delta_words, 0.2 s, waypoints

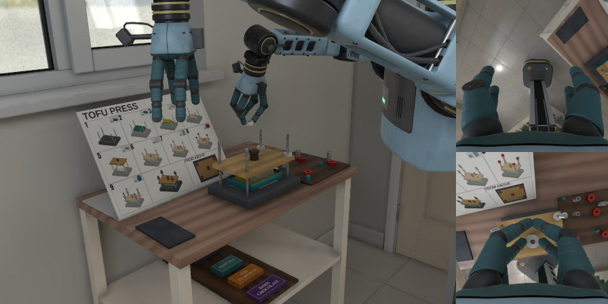R 40 275 1177, -19 94 28, 82 0 57, 0, tips 19 -6 131, 19 7 131, -19 19 131, -19 -17 131. L -89 142 705, 0 100 0, 10 0 99, 112, tips 19 66 131, 19 -66 131, -19 -66 131, -19 66 131. Base. Camera 489, -1 31 95, 100 3 0

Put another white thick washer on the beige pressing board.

R left 50 down 3 near 37 ccw 13 open 1t500503499i500496498m500495499r500505499 L right 0 B500500500
